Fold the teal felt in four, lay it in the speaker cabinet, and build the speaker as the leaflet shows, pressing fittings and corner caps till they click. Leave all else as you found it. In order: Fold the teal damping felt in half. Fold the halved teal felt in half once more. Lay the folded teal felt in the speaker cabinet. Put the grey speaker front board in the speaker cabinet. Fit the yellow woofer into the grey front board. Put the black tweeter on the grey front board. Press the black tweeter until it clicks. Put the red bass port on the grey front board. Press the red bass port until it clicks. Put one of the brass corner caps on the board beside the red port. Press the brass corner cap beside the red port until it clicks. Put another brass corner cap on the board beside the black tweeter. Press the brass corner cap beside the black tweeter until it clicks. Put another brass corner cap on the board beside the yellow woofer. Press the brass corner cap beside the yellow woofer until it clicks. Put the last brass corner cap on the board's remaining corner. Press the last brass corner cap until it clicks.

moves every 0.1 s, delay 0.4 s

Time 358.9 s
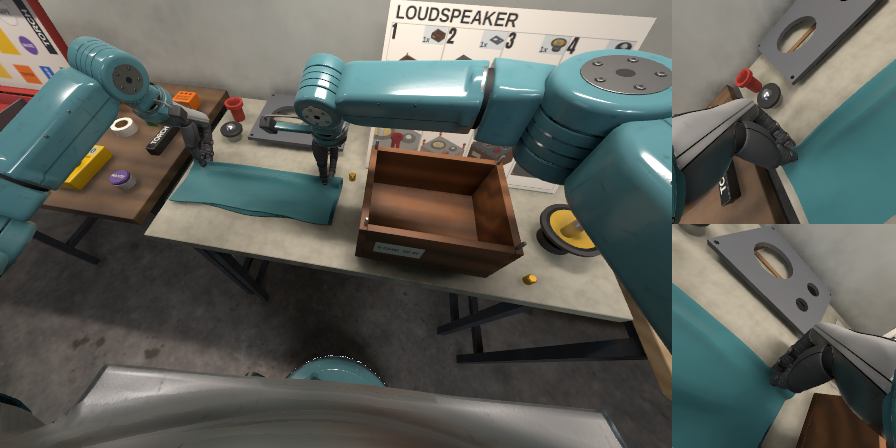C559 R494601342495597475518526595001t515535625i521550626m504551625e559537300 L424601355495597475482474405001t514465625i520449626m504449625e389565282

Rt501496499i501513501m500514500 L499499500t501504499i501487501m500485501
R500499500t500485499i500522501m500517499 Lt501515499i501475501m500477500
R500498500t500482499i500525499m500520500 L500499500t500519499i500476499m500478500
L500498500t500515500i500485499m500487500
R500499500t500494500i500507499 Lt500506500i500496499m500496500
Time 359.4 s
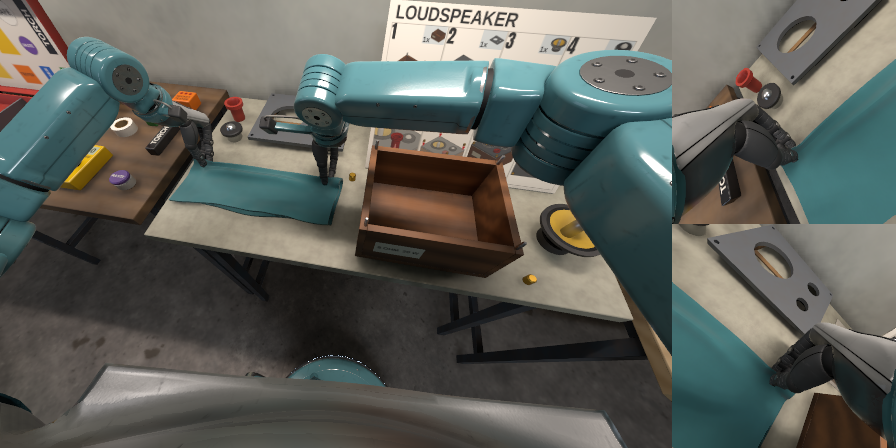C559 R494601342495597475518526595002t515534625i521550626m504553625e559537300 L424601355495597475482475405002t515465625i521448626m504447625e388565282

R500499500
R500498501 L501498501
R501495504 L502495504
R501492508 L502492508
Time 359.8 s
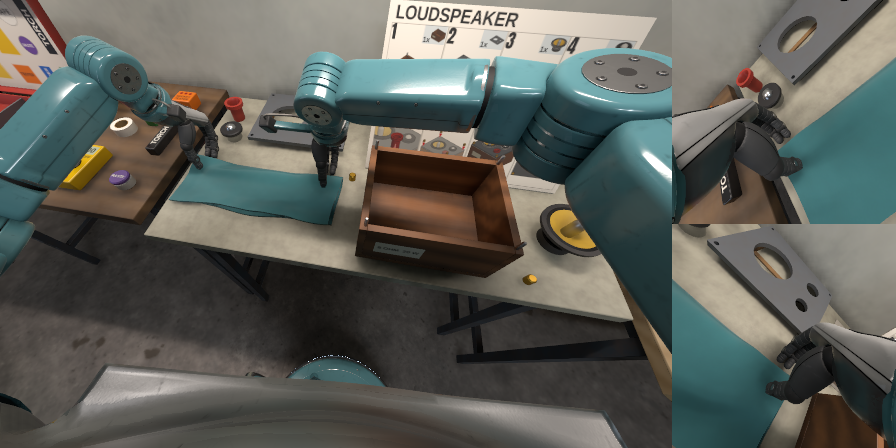C559 R494601341495597475518526595041t515518624i521575625m504574625e559537300 L424600355495597475482474405042t515481624i521424625m504424625e388564282

R501487507 L503490507501501500500
R502481504502500500500 L504489504502504499500
R503472496505500499500 L506487499505508498500
R503463489507500498500e510474498 L508487494508512497500
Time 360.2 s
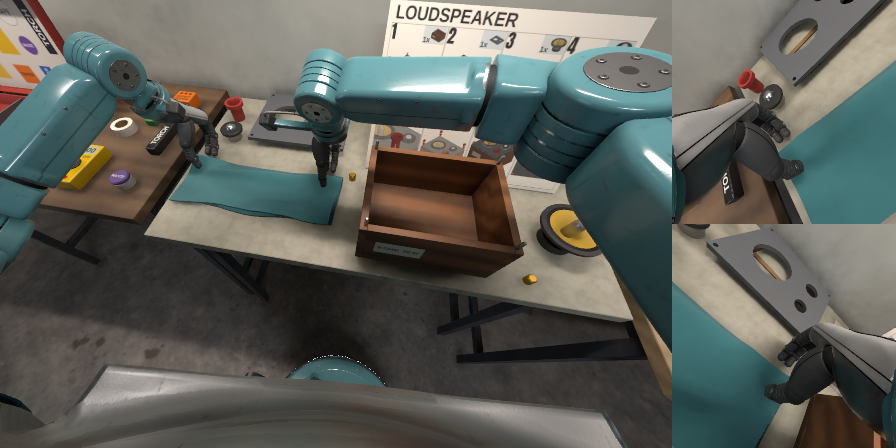C559 R495600342495597475518526595042t515518624i521575625m504575625e559536300 L424599355495597475482475405042t515482624i521425625m504425625e389564283

R503455485509500498500e510469497 L509487491510514496500
R504451483509500498500e511467495 L510488490511515496500
R507451482510500498500 L511490491511515496500
R512453481510499498500 L511492490509515496500
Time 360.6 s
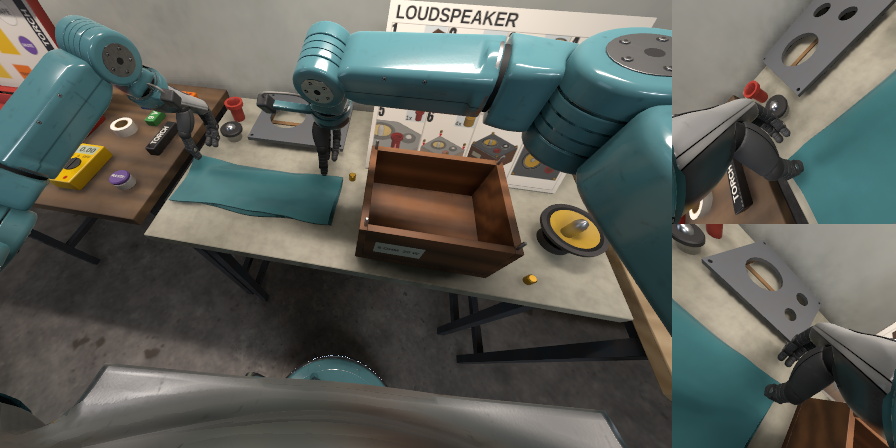C559 R495591343496597478518523596042t515518624i521575625m504575625e560532299 L426595357495598479476478405042t515482624i521425625m504425625e389563284

R523460480507496499500 L511494490505516497500
R535469480504493499500 L511496491502518499500
R545481483502490499500e553490483 L513499492500519500500
R549490484500488499500e559498479 L513500491499519500500
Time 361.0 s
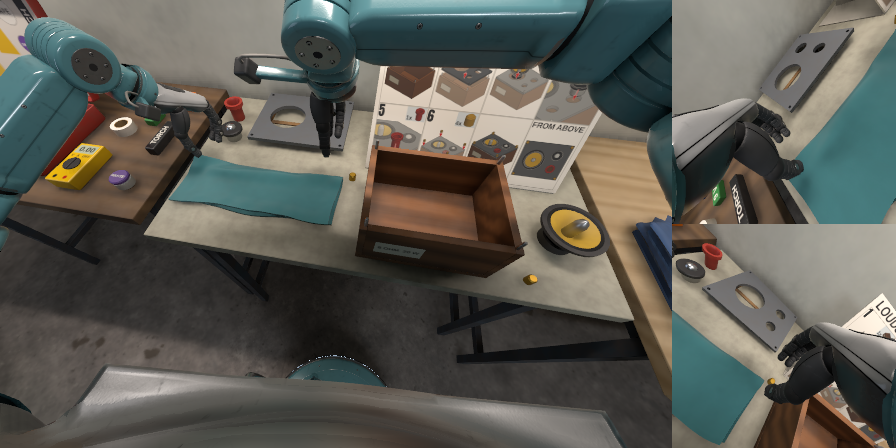C559 R498569336499600494518506598042t515518624i521575625m504575625e567515296 L431589353498600497453497412042t515482624i521425625m504425625e383563276

R551496485499488500500e560506475 L513501490499518500500
R551497485499489500500e556509471 L513502491500518500500
R551497485499489500500e555511465 L514501491500519500500
R551496485499489499500e552511460 L514501490500519500500
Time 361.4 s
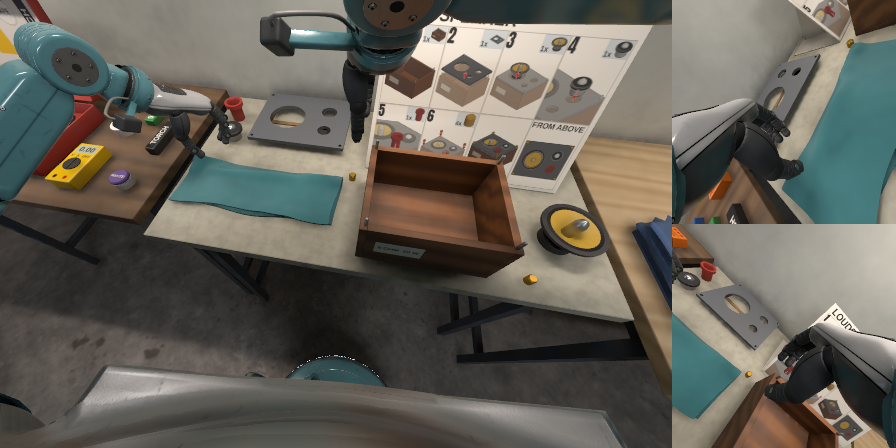C559 R511558329500600501509499600042t515518624i521575625m504575625e582511292 L435588350500600500434500425042t515482624i521425625m504425625e383563276

R551497485499489499500 L513501490500518500500
R551497485499488500500 L513502490499518500500
R551496485499488500500 L513501490499519500500
R551496485500489500500 L514501490500519500500
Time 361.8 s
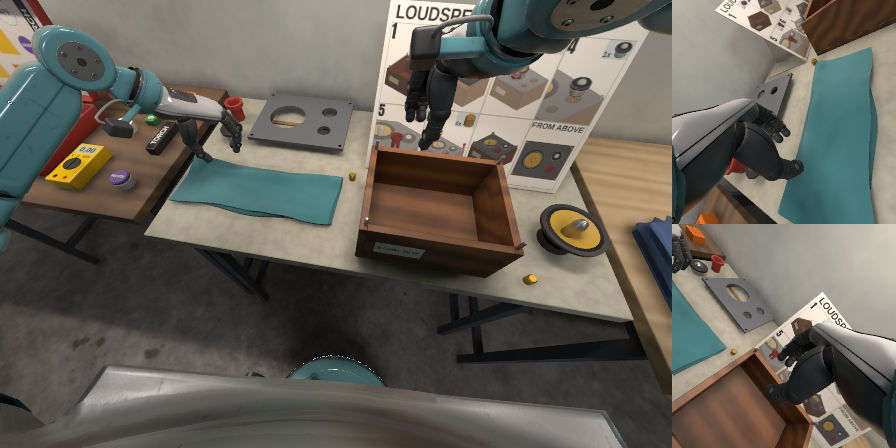C559 R535556322499600501489499599042t515518624i521575625m504575625e612516275 L442588346500600500414500449042t515482624i521425625m504425625e386564279

R550496486500489499500 L513501491500519500500
R551497486499489499500 L513502490500519500500
R551496485499489500500 L513502490499518500500
R551496485500488500500 L513502491499518500500
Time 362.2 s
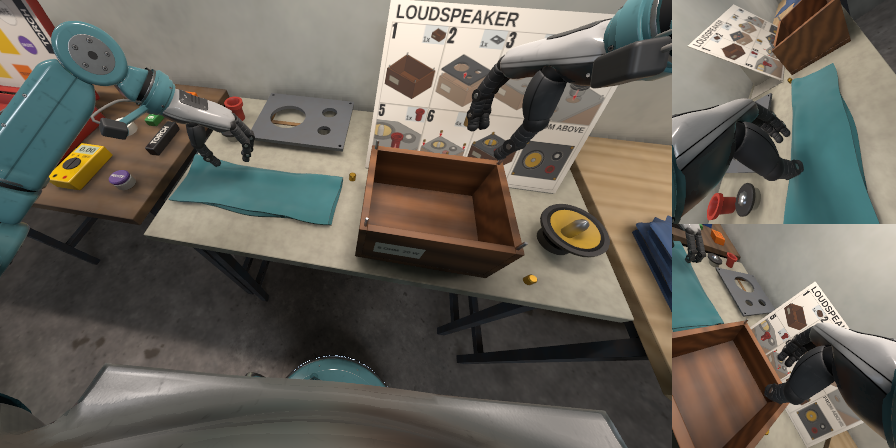C559 R554554316500600500474500597042t515518624i521575625m504575625e625521259 L447589342500600500404500471042t515482624i521425625m504425625e388565281

R549497486500488499500 L511504492500516500500
R546497487499490499500 L509509493500513500500
R537497489499492499500 L506515496500508500500
R526498492500494499500 L502519499
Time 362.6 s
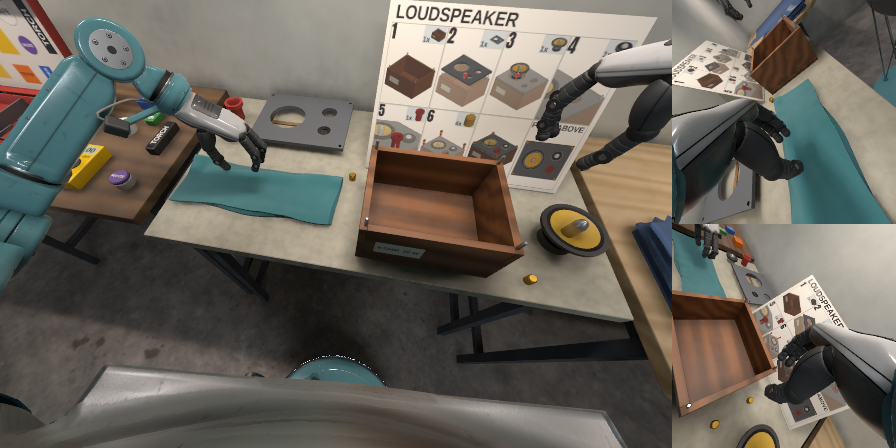C559 R576553310499600500459500591042t515518624i521575625m504575625e633529238 L452589337500600500400500499042t515482624i521425625m504425625e392566285

R514499496 L500514500
R504500499500499500500
hold
hold
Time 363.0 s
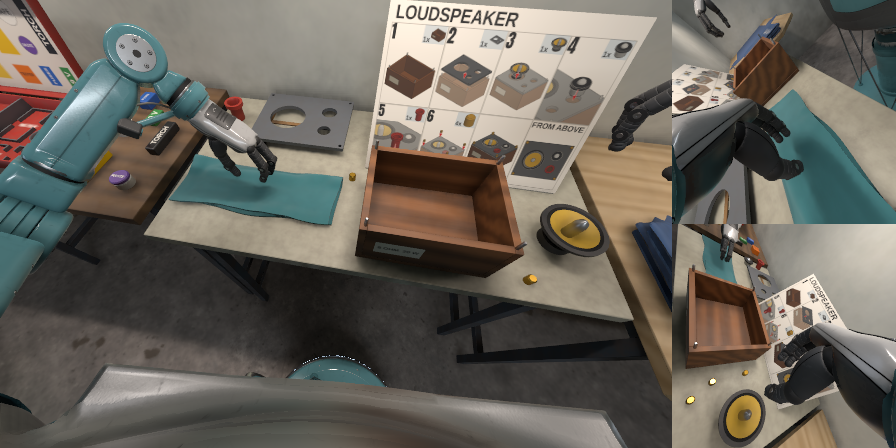C559 R596551303500600500445500583042t515518624i521575625m504575625e635533223 L456594335500600500402500519042t515482624i521425625m504425625e396568287

L500501500
L500505500
L500511500
L500513500
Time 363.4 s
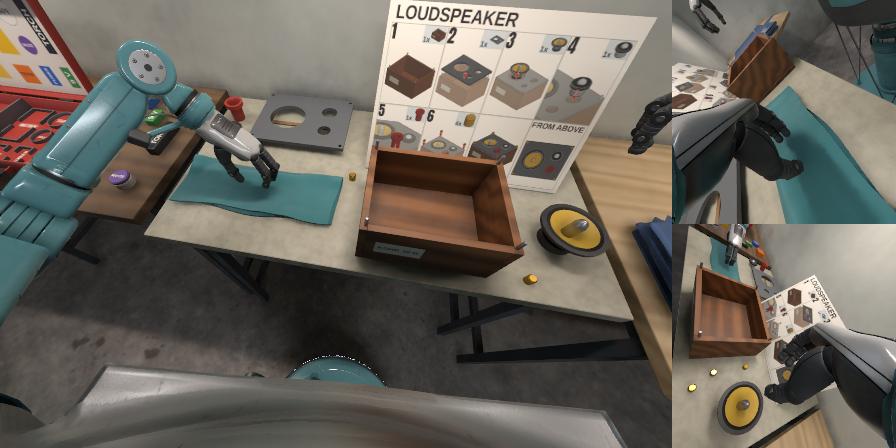C559 R598551303500600500443500582042t515518624i521575625m504575625e635533223 L456597335500600500402500518042t515482624i521425625m504425625e396569286

L500512500
L500508500
L500505500
L500504500
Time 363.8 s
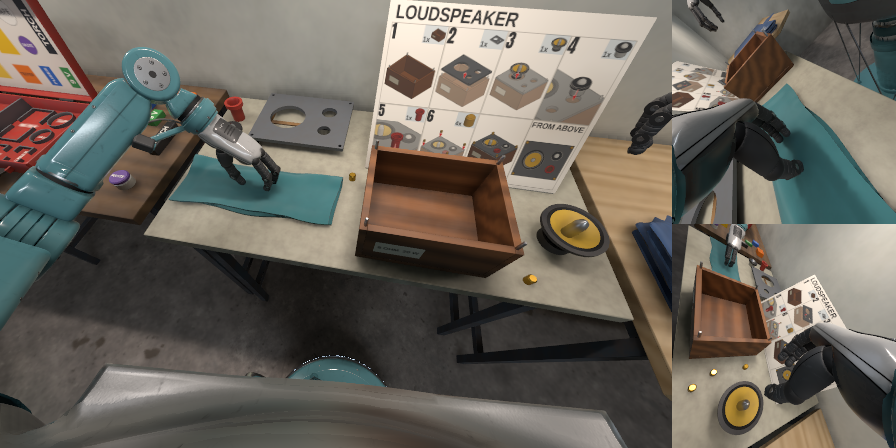C559 R598551303500600500443500582042t515518624i521575625m504575625e635533223 L456600335500600500402500518042t515482624i521425625m504425625e396570286

hold
hold
Lt500495500i500505500m500504500
hold
Li500505500m500504500
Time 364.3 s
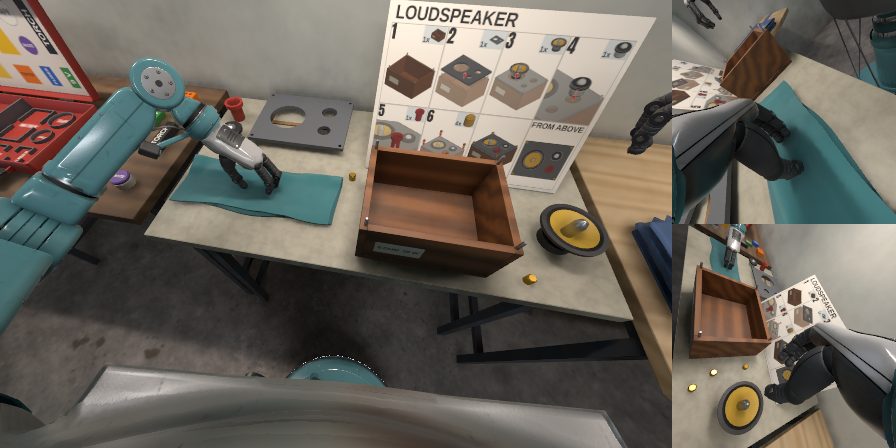C559 R598551303500600500443500582042t515518624i521575625m504575625e635533223 L456602335500600500402500518042t515482624i521425625m504425625e396571285

L499503500t500495500i500506500m500504500
Lm500504500
Lt500496500i500506500m500504501
Lt500495500i500506500m500504501
Lt500495500i500506500m500504500
Lt500495500i500507500m500505500
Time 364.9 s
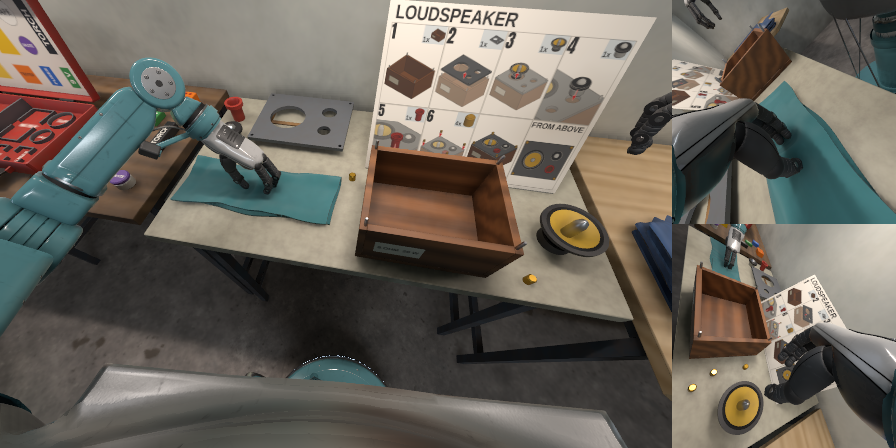C559 R598551303500600500443500582042t515518624i521575625m504575625e635533223 L456602335500600500402500518032t515478624i521430626m504430625e396571285

L499503499t500495500i500507500m500505500
Lt500494500i500507499m500505500
Li500508499m500505500
L500503500t500494500i500508499m500505500
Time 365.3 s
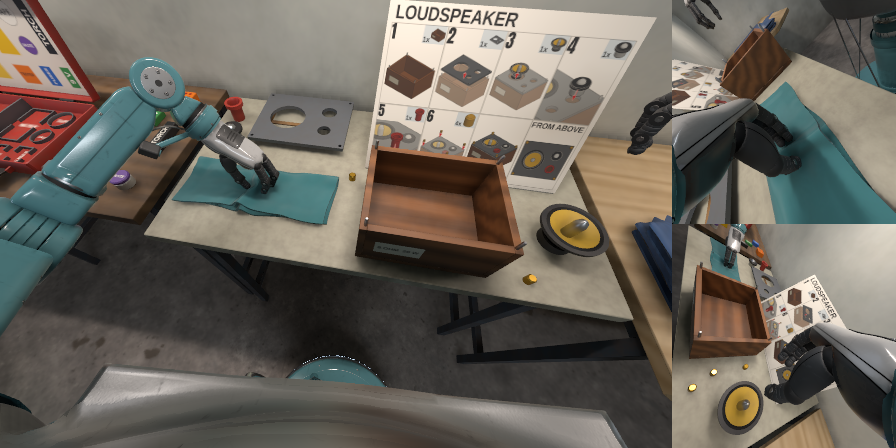C559 R598551303500600500443500582042t515518624i521575625m504575625e635533223 L456602335500600500402500518025t515475625i521435626m504434625e396571285

Lt500493500m500505500
Lt500493499i500507499m500505500
Lt500497499m500506500
Li499502499m500506499
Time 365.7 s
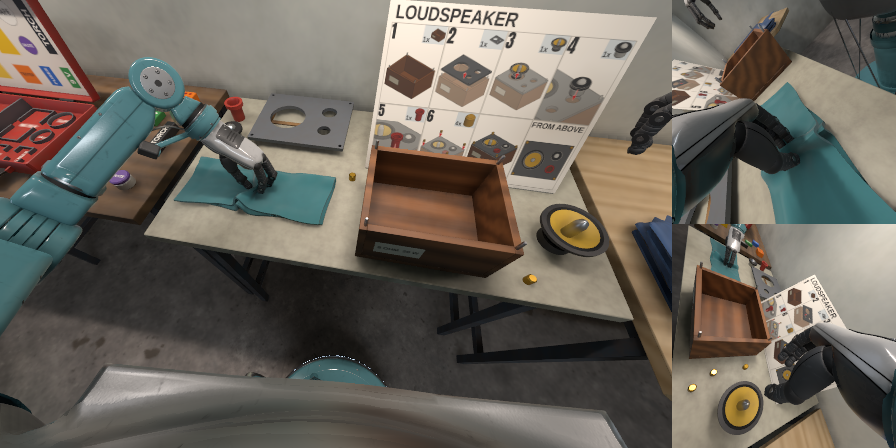C559 R598551303500600500443500582042t515518624i521575625m504575625e635533223 L456602335500600500402500518013t515470625i521443626m504441625e396571285

Lt500494499i499503499m500502499
L499503500t501487497i499506498m500502498
Lt502481495i499510496m500504497
Lt502478493i499513495m500506497
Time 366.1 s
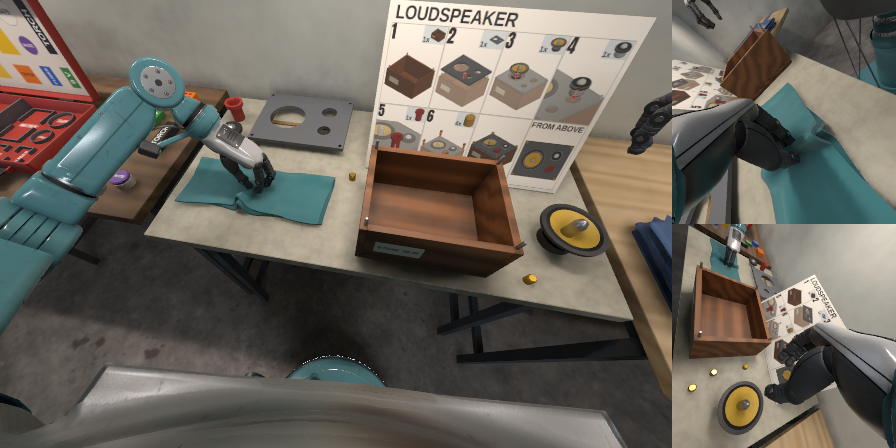C559 R598551303500600500443500582042t515518624i521575625m504575625e635533223 L456602335500600500402500518010t515470626i522447626m504444626e396571285

hold
hold
hold
L500490499
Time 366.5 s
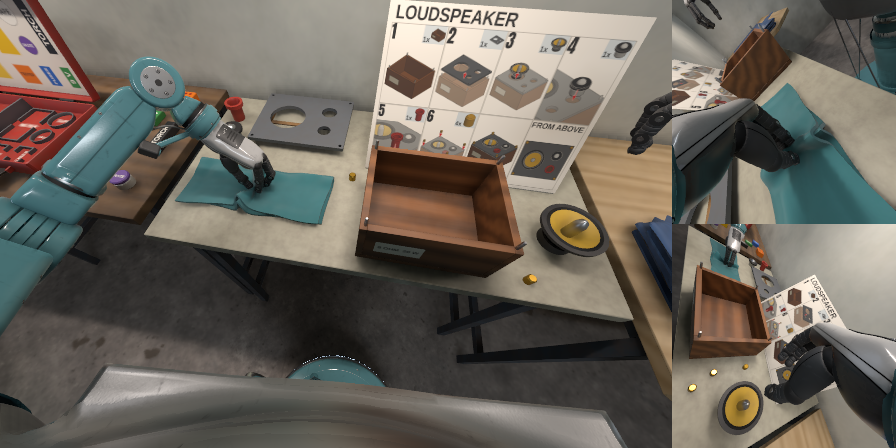C559 R598551303500600500443500582042t515518624i521575625m504575625e635533223 L456602335500600500402500518006t514468625i522449625m504445625e396571285

L499480499
L497471499
L494466500
L488461502
L482458503
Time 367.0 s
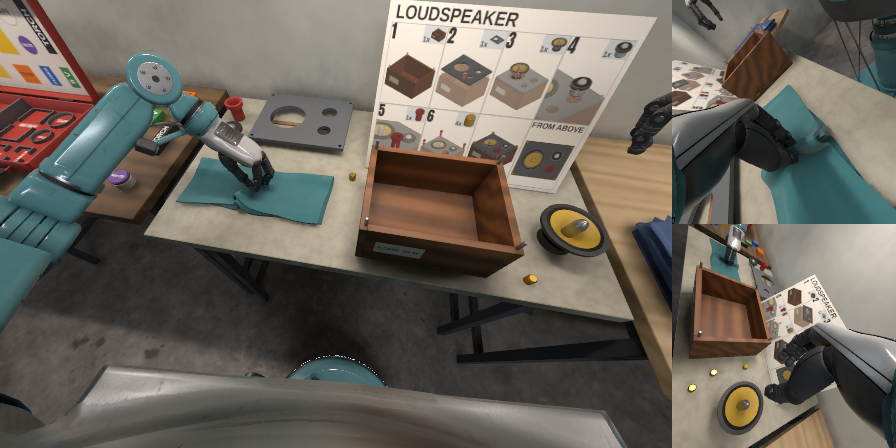C559 R598551303500600500443500582042t515518624i521575625m504575625e635533223 L456599334500600500402500518005t513468625i522449625m504446625e396570285

L479457504
L479457504e493473506
L479458504e491467505
L479460503e491466503
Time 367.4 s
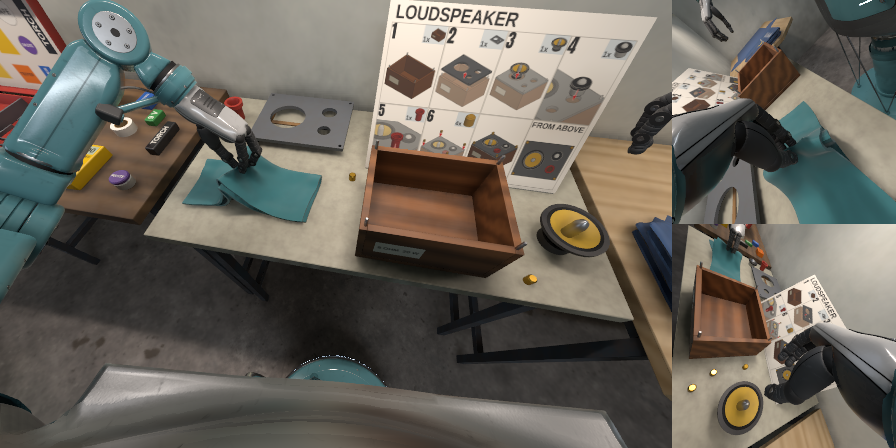C559 R598551303500600500443500582042t515518624i521575625m504575625e635533223 L451582335500600500402500518005t513468625i522449625m504446625e395563289

L483467503e494473502
L488476502e496480501
L494488502e498489500
L498496501
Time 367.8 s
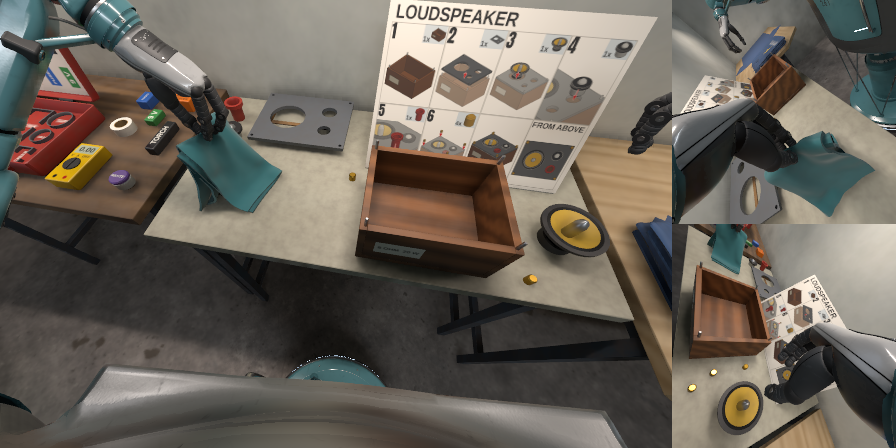C559 R598551303500600500443500582042t515518624i521575625m504575625e635533223 L442564337500600500402500518005t513468625i522449625m504446625e391550290

hold
L500500500
hold
hold
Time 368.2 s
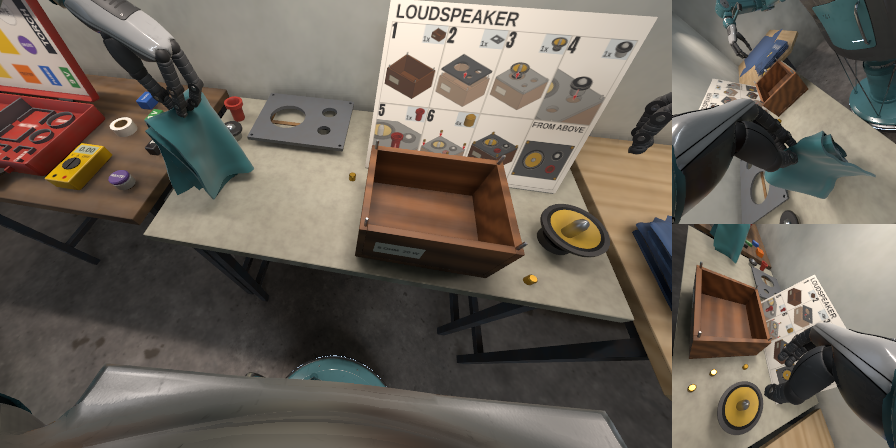C559 R598551303500600500443500582042t515518624i521575625m504575625e635533223 L439557337500600500402500518005t513468625i522449625m504446625e390544291

L509506498
L518513497
L522518496
L523520496
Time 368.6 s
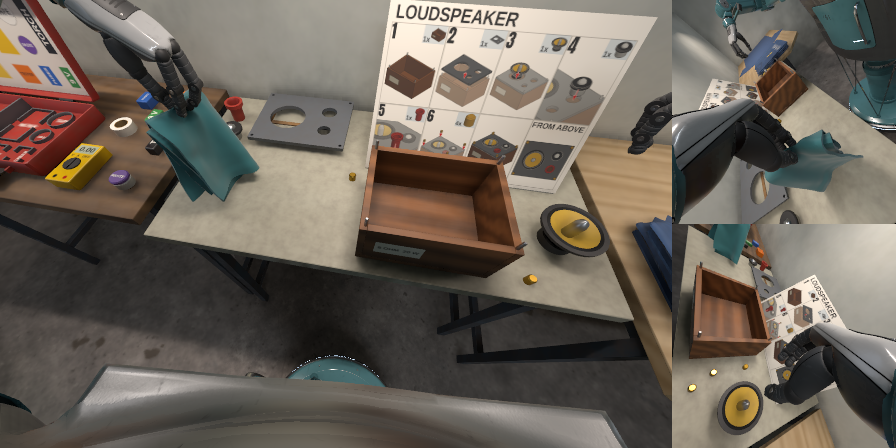C559 R598551303500600500443500582042t515518624i521575625m504575625e635533223 L439557337500600500402500518005t513468625i522449625m504446625e390544291

L525523495
L527527495
L527529495
L527529495
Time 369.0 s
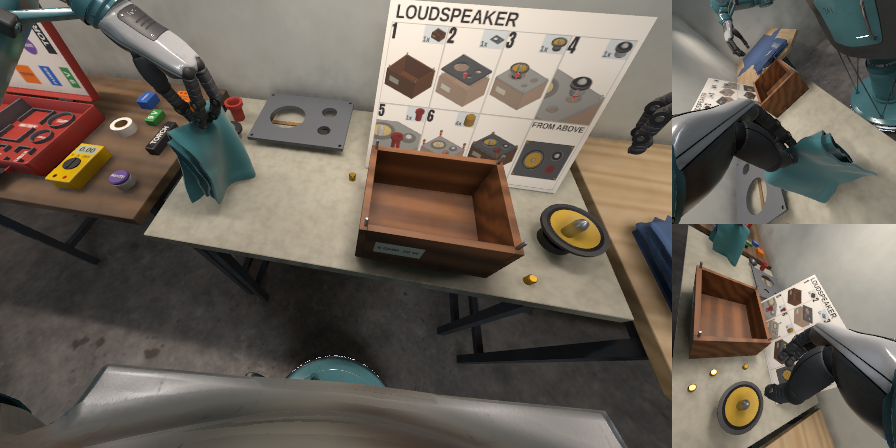C559 R598551303500600500443500582042t515518624i521575625m504575625e635533223 L446563336500600500402500518005t513468625i522449625m504446625e391547291

L527529495
L527529495
L526529495
L526529495
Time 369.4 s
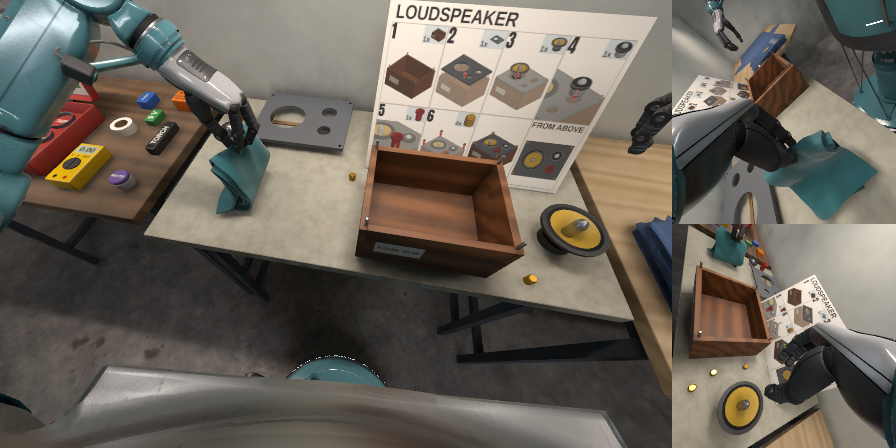C559 R598551303500600500443500582042t515518624i521575625m504575625e635533223 L459576334500600500402500518005t513468625i522449625m504446625e395555292

L527529495
L526528495e512512502
L522524496
L517518497
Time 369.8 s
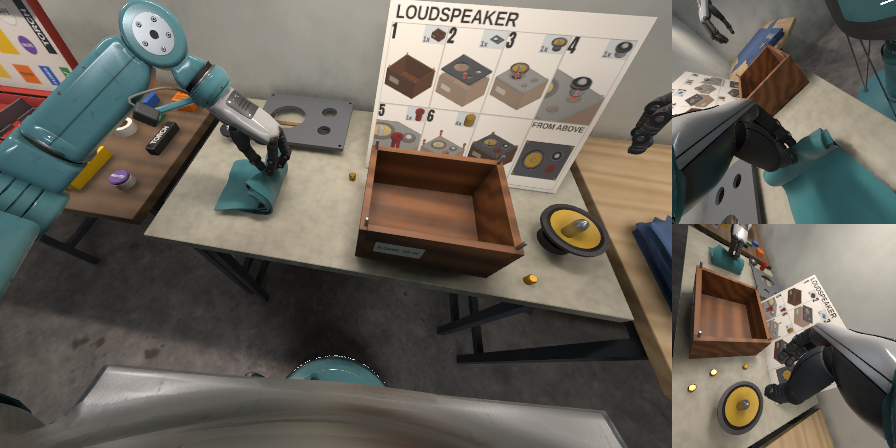C559 R598551303500600500443500582042t515518624i521575625m504575625e635533223 L470588331500600500402500518005t513468625i522449625m504446625e399562292

L510510498
L503504499
hold
hold
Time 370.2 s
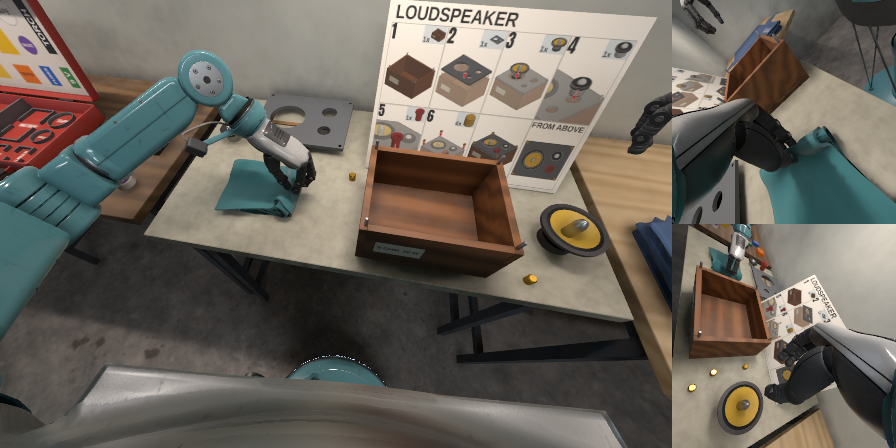C559 R598551303500600500443500582042t515518624i521575625m504575625e635533223 L480598330500600500402500518005t513467625i522449625m504446625e404567293

hold
hold
Lt504483495i498507497m501503499
Lt503495498i499496500m500494500
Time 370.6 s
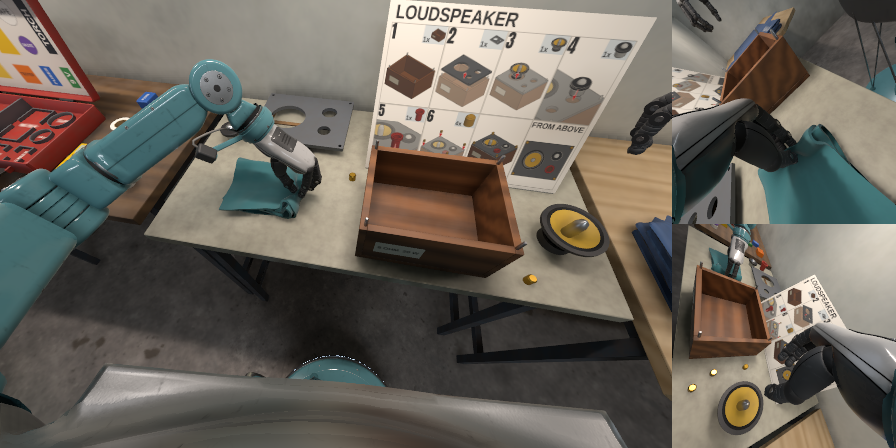C559 R598551303500600500443500582042t515518624i521575625m504575625e635533223 L481599330500600500402500518005t513467625i522449625m504446625e405567293

Lt502506499i499483500m500486500
Lt502510500i500481500m500485500
Lt502512500i500484499m500486500
Lt502510500i500492499m500494500
Lt501508500i500499500
Lt501505500m500501500
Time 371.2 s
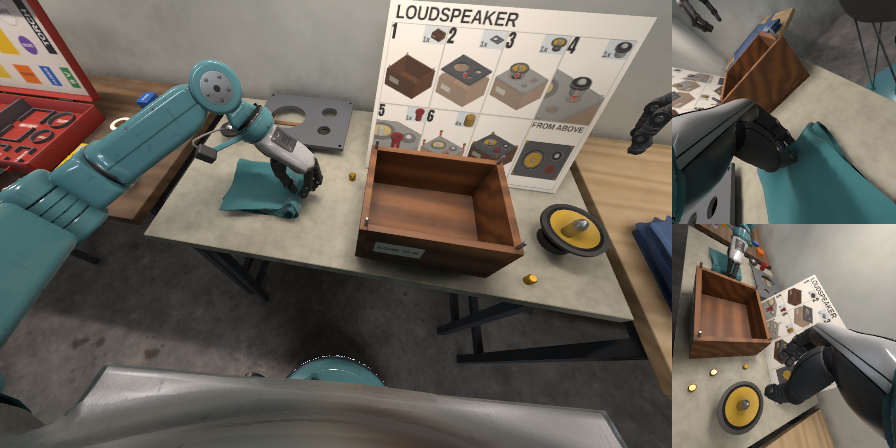C559 R598551303500600500443500582042t515518624i521575625m504575625e635533223 L481599330500600500402500518011t513467624i521442626m504440625e405567293

L502498500
L506493499
L508489498t500500501
L507488499t499497500
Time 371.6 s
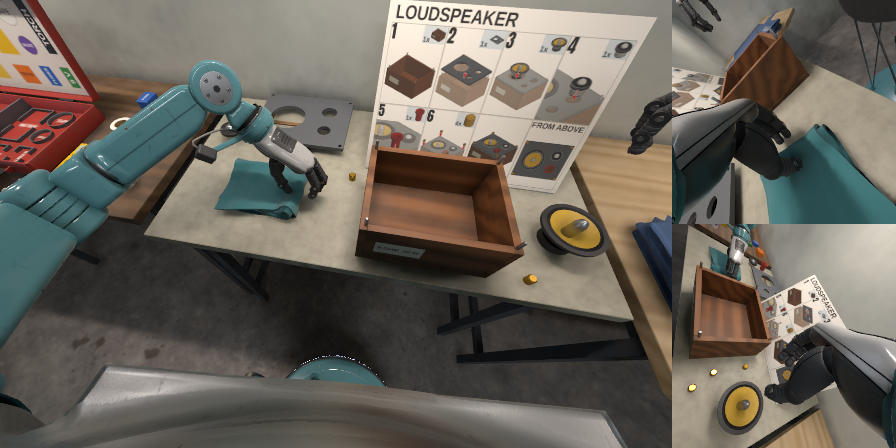C559 R598551303500600500443500582042t515518624i521575625m504575625e635533223 L481599330500600500402500518036t516480624i521428625m504428625e405567293

L505484499t499496500
L502479500
L499477500
L498478500
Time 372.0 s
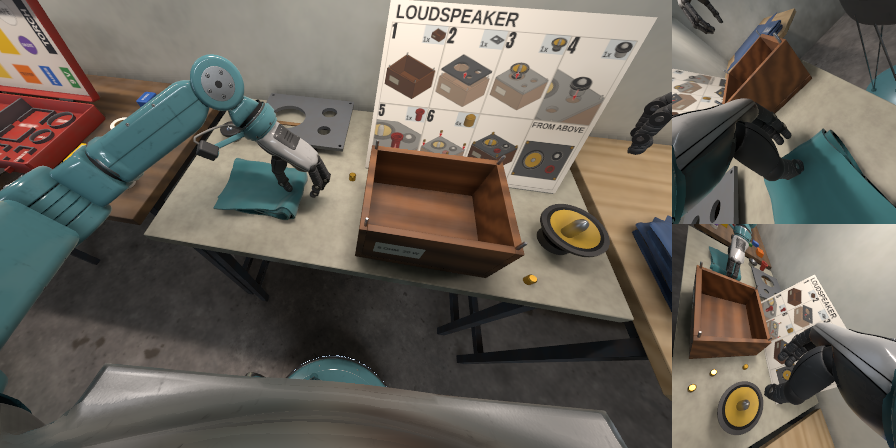C559 R598551303500600500443500582042t515518624i521575625m504575625e635533223 L483596329500600500402500518037t516482624i521429626m504429625e406566295

L498485501t500499500
L499493501
hold
hold
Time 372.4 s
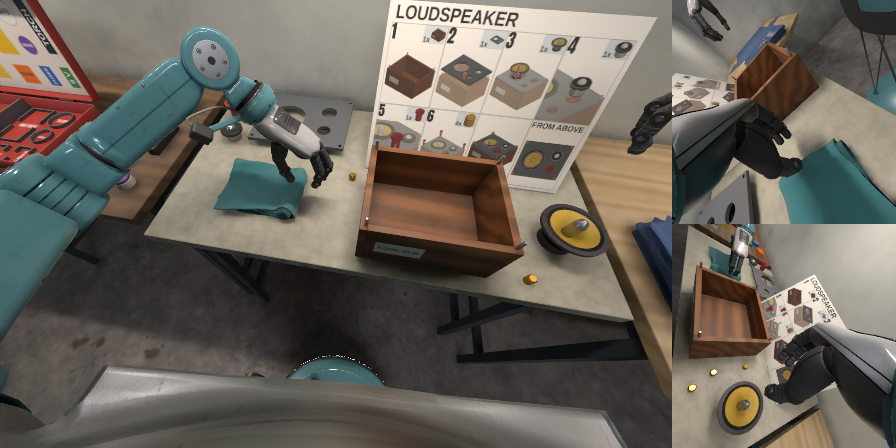C559 R598551303500600500443500582042t515518624i521575625m504575625e635533223 L484588329500600500402500518034t515478624i521429626m504429625e407562297

L499501500t500501500i500499500m500499500
L493506500t500506500i500494500m500494500
L486513501t500508500i500492500m500492500
L483519502
L483521502
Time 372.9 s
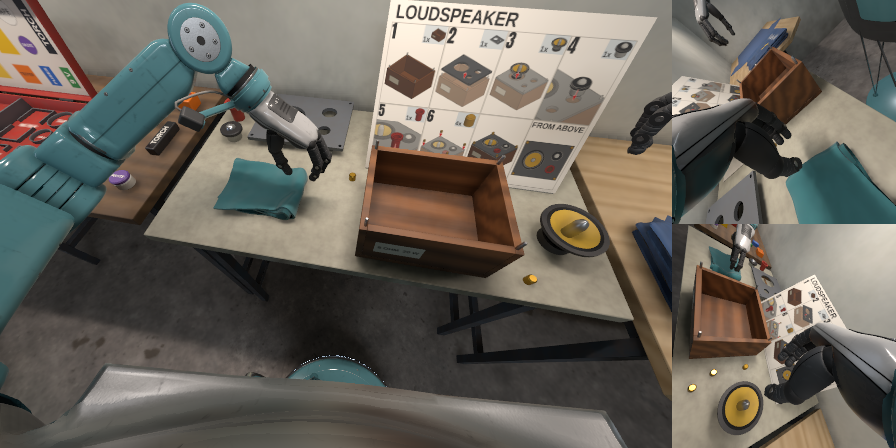C559 R598551303500600500443500582042t515518624i521575625m504575625e635533223 L483585329500600500402500518033t515478624i521429626m504429625e407561297

L489521501
L496519501i500499500
L500512500
hold
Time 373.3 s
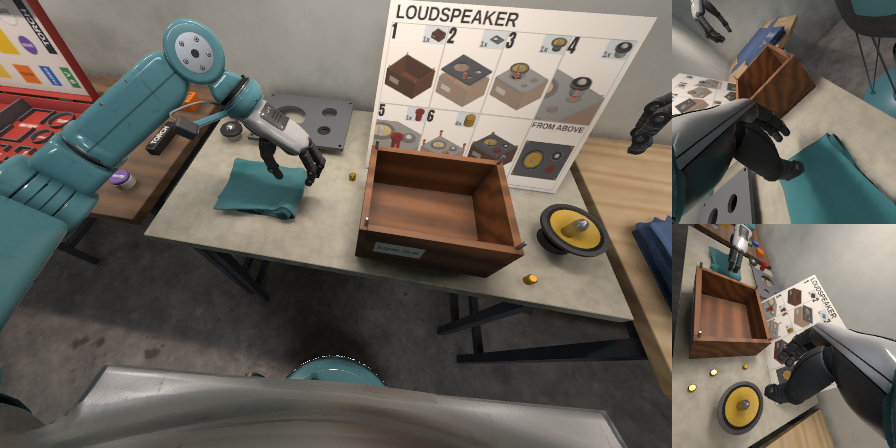C559 R598551303500600500443500582042t515518624i521575625m504575625e635533223 L479590330500600500402500518047t515484624i521422626m504422625e404563295

L500500500
hold
L500501500
L500505500
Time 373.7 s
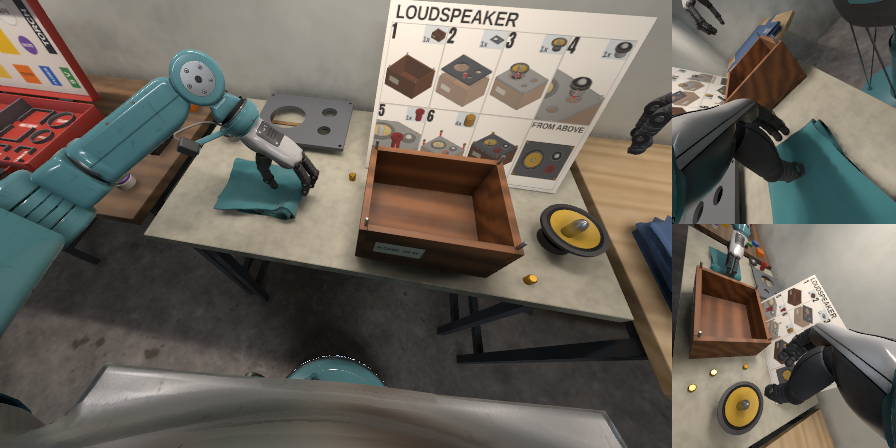C559 R598551303500600500443500582042t515518624i521575625m504575625e635533223 L476597330500600500402500518049t515485624i521421626m504421625e402566292

L500510500
L500509500
L500506500
L500504500
hold
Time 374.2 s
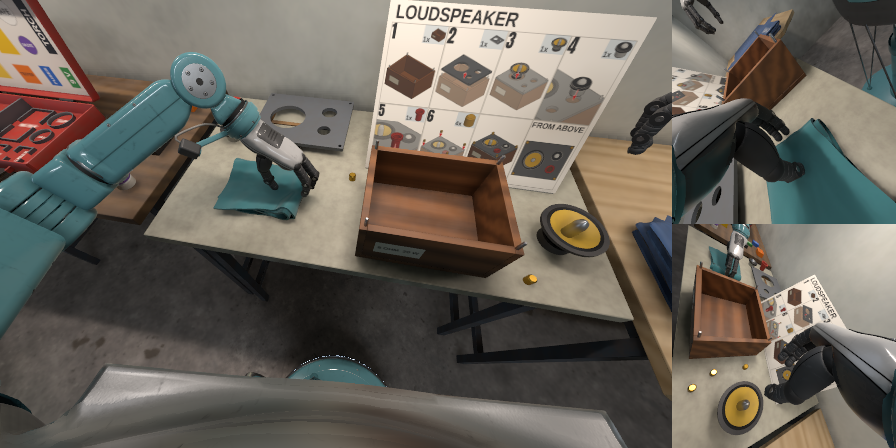C559 R598551303500600500443500582042t515518624i521575625m504575625e635533223 L476598330500600500402500518049t515485624i521421626m504421625e402567292

hold
hold
L500502500t500495500i500505500m500505500
hold
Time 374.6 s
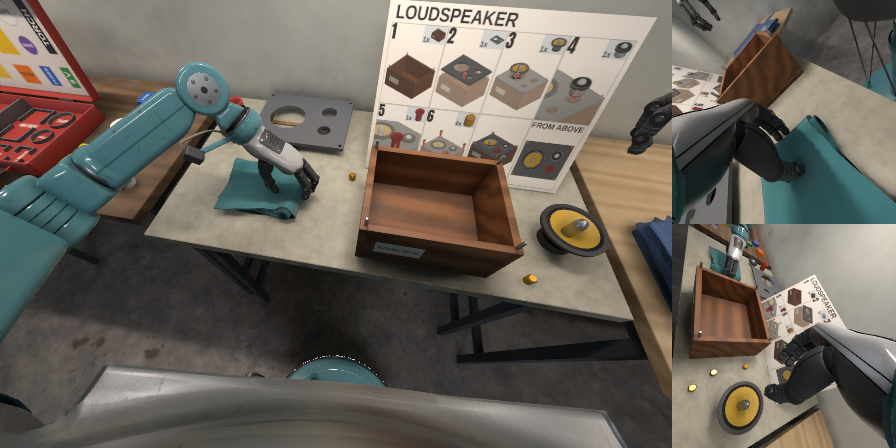C559 R598551303500600500443500582042t515518624i521575625m504575625e635533223 L476601330500600500402500518050t515486624i521421626m504421625e402568291

L500503500i500506500m500505500
Lt500495500i500506500m500505500
Li500506500m500505500
Li500506500m500505500
Lt500495500i500506500m500505500
Lt500494500i500507500m500505500
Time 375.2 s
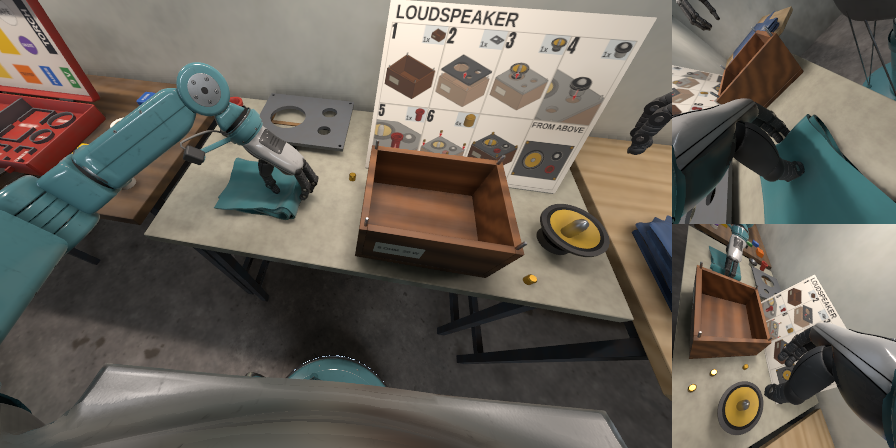C559 R598551303500600500443500582042t515518624i521575625m504575625e635533223 L476601330500600500402500518043t515484624i521426626m504426625e402568291

Li500507500m500505500
Lt500498500i500507500m500505500
Li500508499m500505500
Li500509499m500505500
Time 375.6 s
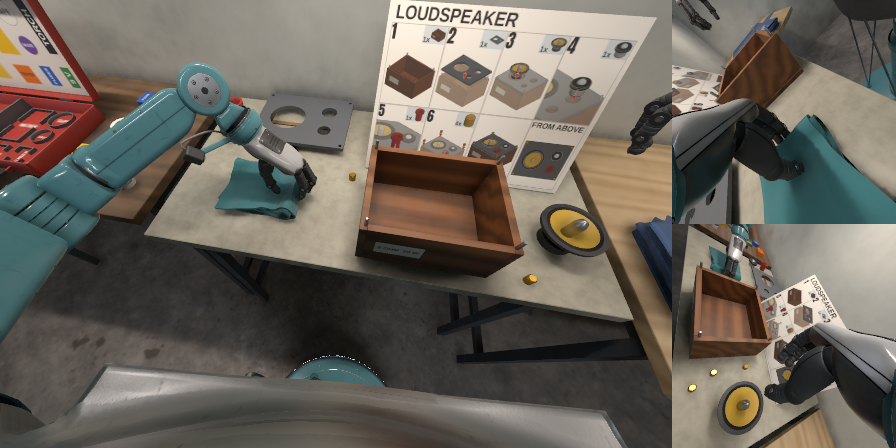C559 R598551303500600500443500582042t515518624i521575625m504575625e635533223 L476601330500600500402500518036t515483625i521433626m504431625e402568291

Li500508500m500505500
Li500507500m500506500
L500503500i499509499m500506500
Li499510498m500506500
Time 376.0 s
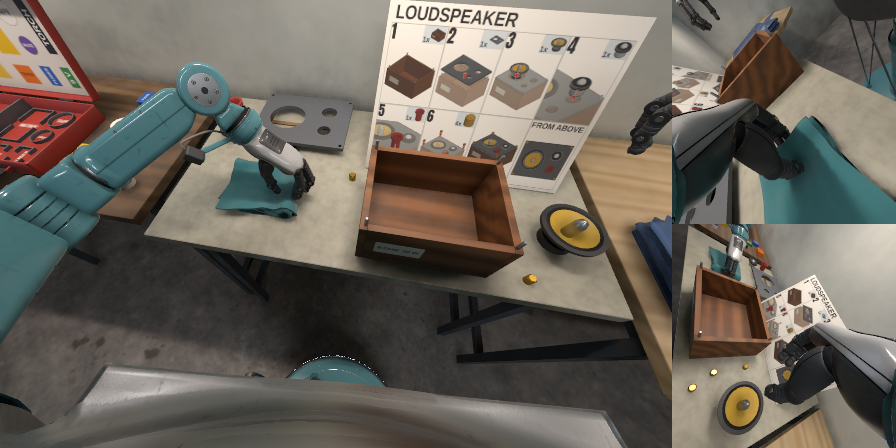C559 R598551303500600500443500582042t515518624i521575625m504575625e635533223 L476601330500600500402500518030t515483625i521439626m504436625e402568291

Lm500506500
L499502500m500506499
Lm500506499
L499503500m500506499
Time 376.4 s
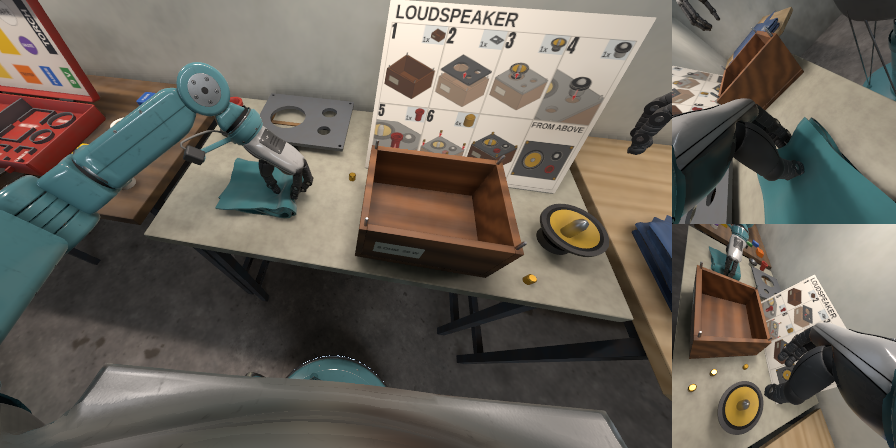C559 R598551303500600500443500582042t515518624i521575625m504575625e635533223 L476601330500600500402500518024t515484625i521447627m504443626e402568291

L500503500t500493500m500501500
Lt501486498i500505498m500502498
Lt501479497i499509497m500504498
Lt502476495i499511495m501506497
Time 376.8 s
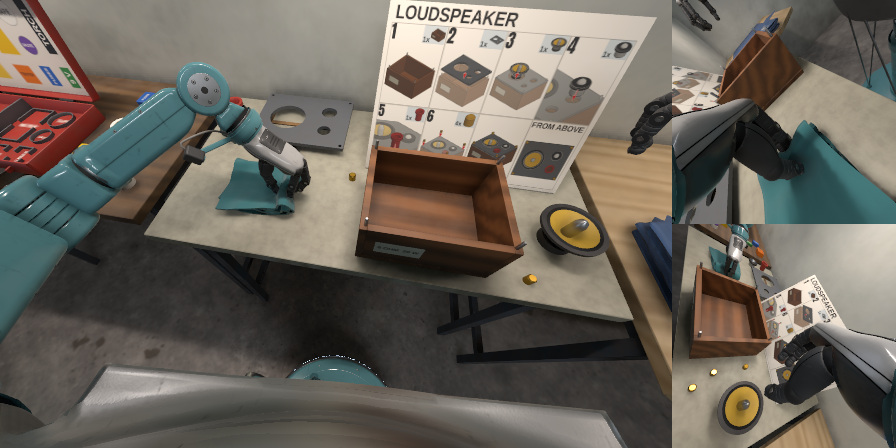C559 R598551303500600500443500582042t515518624i521575625m504575625e635533223 L476600330500600500402500518018t515484625i521452625m504448626e402568291

L500503500
Lt502478495m501506498
Lt501478495i495507496
Lt501477495m500506498
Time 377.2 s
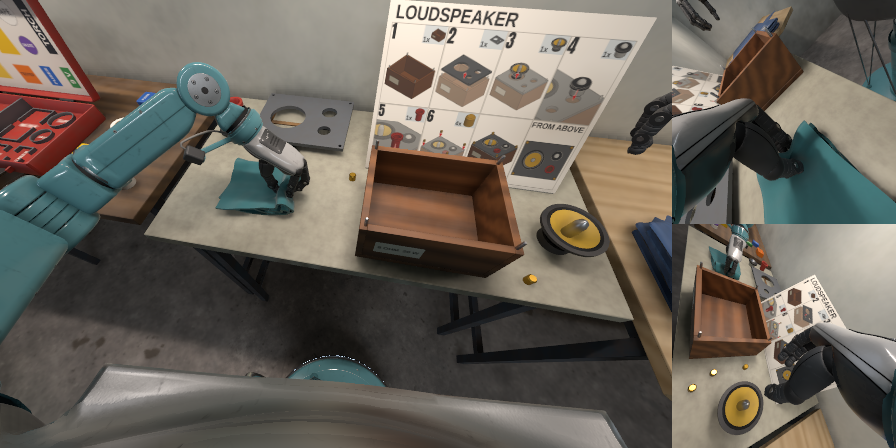C559 R598551303500600500443500582042t515518624i521575625m504575625e635533223 L476601330500600500402500518014t515481625i521454624m504450625e402568291

Lm500507497
Li497510496
L500500500500500500500
L498495501
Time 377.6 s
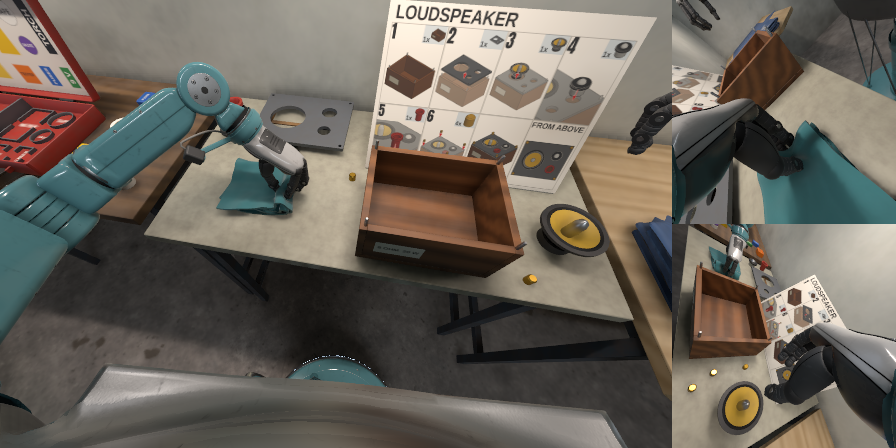C559 R598551303500600500443500582042t515518624i521575625m504575625e635533223 L476601330500600501402500518011t515479625i523454624m505451625e402568291

L495487501
L492478501
L491470501
L493466502
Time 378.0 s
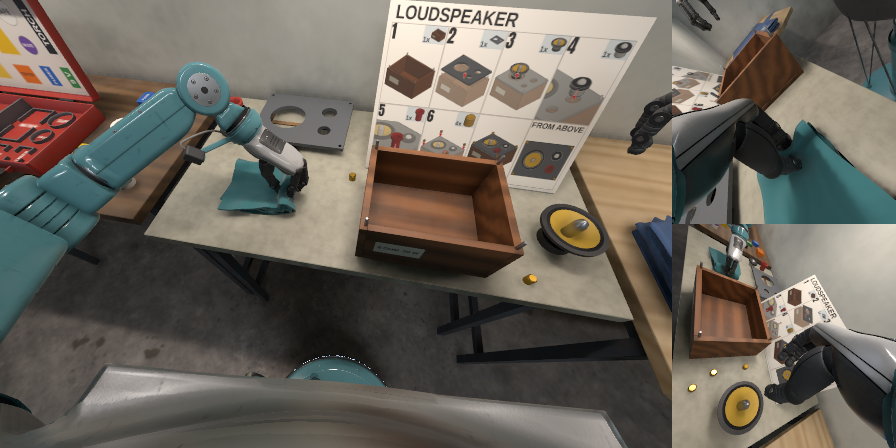C559 R598551303500600500443500582042t515518624i521575625m504575625e635533223 L476600330500600501402499518010t514477625i520453624m505452626e402568291

L497463501499500500500
L503460500
L507456499
L510454499
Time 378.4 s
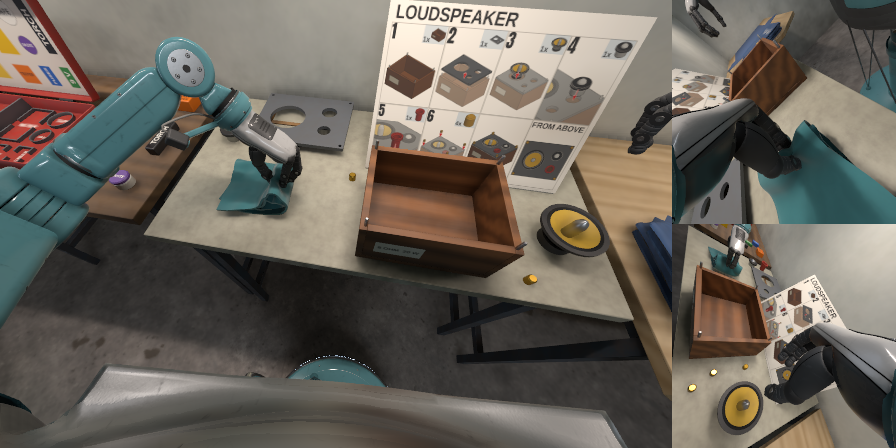C559 R598551303500600500443500582042t515518624i521575625m504575625e635533223 L472590331500600501402500518009t514477625i519454624m505452626e400562293

L511454498
L513455497
L516457496e516473513
L523460493
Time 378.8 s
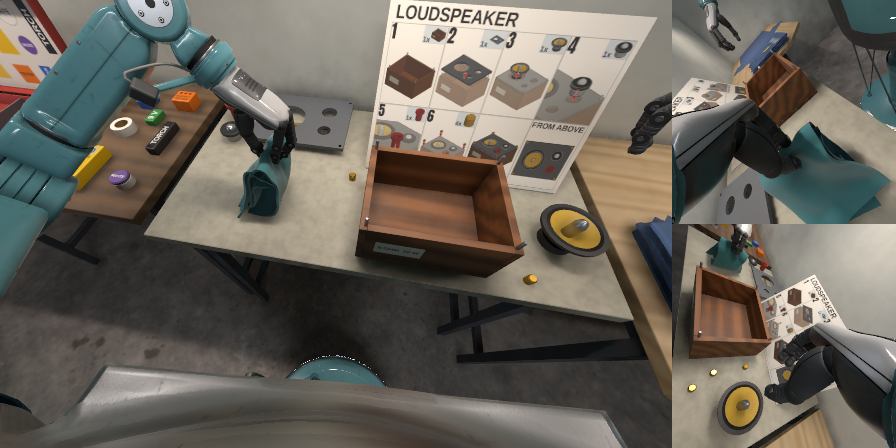C559 R598551303500600500443500582042t515518624i521575625m504575625e635533223 L474572330500600500402500518009t514477625i519454624m505452626e404554298

L530464489
L536469486
L538473485
L533479487
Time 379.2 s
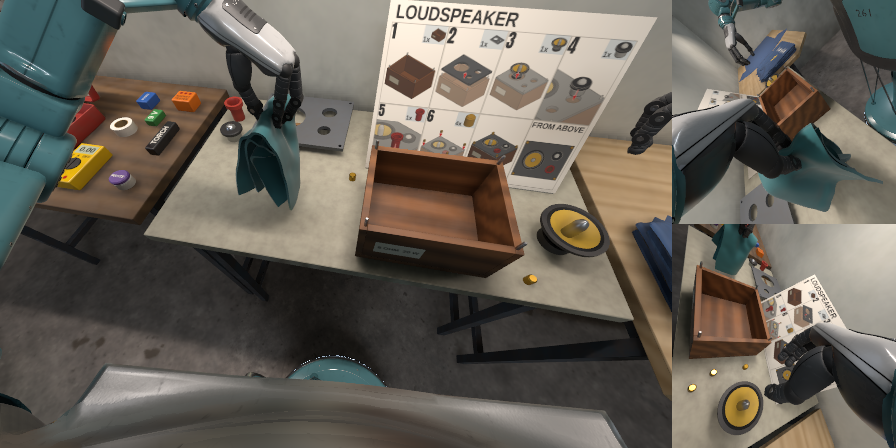C559 R598551303500600500443500582042t515518624i521575625m504575625e635533223 L480553329500600500402500518009t514477625i519454624m505452626e411543304

L524485491
L514491495
L506496498
hold
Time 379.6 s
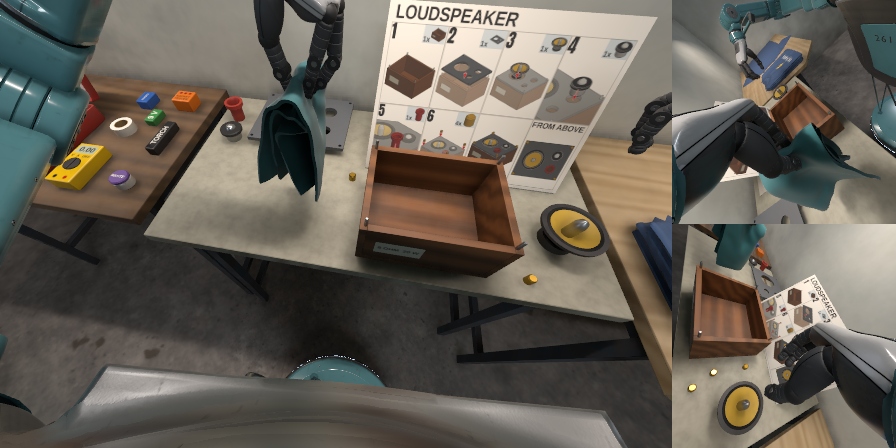C559 R598551303500600500443500582042t515518624i521575625m504575625e635533223 L493541324499600500402499518009t514477625i519454624m505452626e421537307

hold
hold
hold
hold
